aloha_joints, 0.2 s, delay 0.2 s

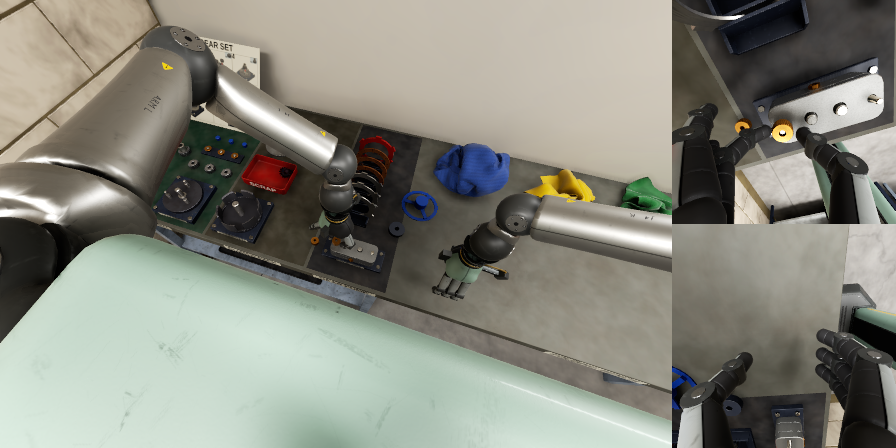R joints 80 40 -117 110 -61 -18 -24, 414 -199 934, 0 0 -100, -100 0 0, 73, tips 0 -46 145, 23 45 147, 0 45 147, -23 45 147. L joints 87 25 -125 107 -55 -14 -124, 418 122 936, 0 0 -100, -40 -92 0, 28, tips 0 23 145, 23 -80 144, 0 -22 147, -23 -85 143. Torso joints 930. Base. Head 19 62. Camera 117 20 1637, 44 15 -88, 33 -95 0
[1.511, 0.428, -2.178, 1.876, -0.968, -0.238, -2.163, 0.22, 0.000, 0.023, 0.145, 0.023, -0.080, 0.144, 0.000, -0.022, 0.147, -0.023, -0.085, 0.143, 1.396, 0.705, -2.033, 1.921, -1.059, -0.318, -0.411, 0.58, 0.000, -0.046, 0.145, 0.023, 0.045, 0.147, 0.000, 0.045, 0.147, -0.023, 0.045, 0.147, 0.930, 0.000, 0.000, 0.000, 0.331, 1.083]

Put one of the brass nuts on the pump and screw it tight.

[1.422, 0.481, -2.042, 1.868, -1.078, -0.288, -1.288, 0.24, 0.000, 0.025, 0.145, 0.023, -0.096, 0.134, 0.000, -0.024, 0.147, -0.023, -0.098, 0.133, 1.397, 0.705, -2.033, 1.921, -1.060, -0.317, -0.410, 0.59, 0.000, -0.047, 0.145, 0.023, 0.045, 0.147, 0.000, 0.045, 0.147, -0.023, 0.045, 0.147, 0.929, 0.000, 0.000, 0.000, 0.331, 1.083]
